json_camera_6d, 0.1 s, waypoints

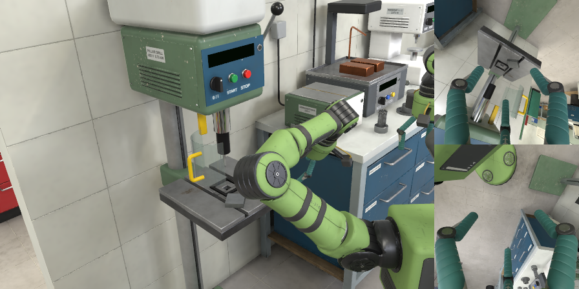R 530 10 1004, 7 90 43, -100 4 9, 102. L 221 55 1097, -29 52 80, 7 85 -53, 88. Camera 727, -7 -90 -43
{"right": {"position": [0.530, 0.010, 1.004], "rotation": [-0.064, 0.430, -0.901, -0.995, 0.038, 0.089], "gripper": 0.102}, "left": {"position": [0.221, 0.055, 1.097], "rotation": [0.954, 0.104, 0.283, 0.065, 0.845, -0.531], "gripper": 0.088}}

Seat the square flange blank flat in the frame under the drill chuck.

{"right": {"position": [0.530, 0.011, 1.005], "rotation": [-0.065, 0.429, -0.901, -0.995, 0.038, 0.090], "gripper": 0.102}, "left": {"position": [0.199, 0.061, 1.123], "rotation": [0.847, -0.112, 0.519, 0.332, 0.875, -0.352], "gripper": 0.088}}
